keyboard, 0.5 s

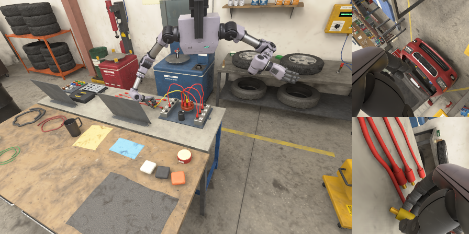R -287 991 1462, 55 81 -22, 41 -3 91, 11, tips 15 33 124, 22 59 125, 5 59 125, -11 40 59, -27 38 54. L 696 574 1106, 97 18 16, -10 -30 95, 96, tips 15 12 123, 26 -105 124, 5 -106 125, -16 -106 122, -40 -102 103. Base. Camera 1019, -5 61 79, 100 8 0

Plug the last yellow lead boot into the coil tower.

R> d10 r66 s18 k3 l5 x11 ring 0 1 -1 little 0 2 -3
